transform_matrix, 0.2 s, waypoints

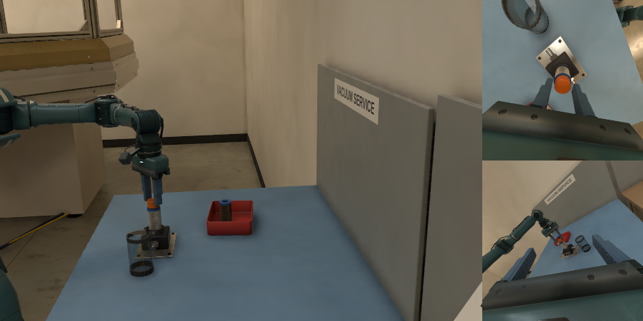R 399 -40 284, 56 83 -8, 74 -54 -40, 110. L 516 344 142, 0 0 -100, -97 24 0, 39. Base. Camera 1398 -575 596, -52 81 -27, 84 54 -3
right matrix: 0.372 0.744 0.555 0.399 -0.165 -0.536 0.828 -0.040 0.914 -0.399 -0.076 0.284; gripper: 0.110
left matrix: -0.243 -0.970 -0.005 0.516 -0.970 0.243 -0.001 0.344 0.003 0.004 -1.000 0.142; gripper: 0.039
base: 0.000 0.000 0.000

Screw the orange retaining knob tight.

right matrix: 0.371 0.744 0.555 0.398 -0.165 -0.535 0.828 -0.040 0.914 -0.399 -0.076 0.284
left matrix: 0.258 -0.966 -0.003 0.516 -0.966 -0.258 -0.004 0.344 0.003 0.004 -1.000 0.142
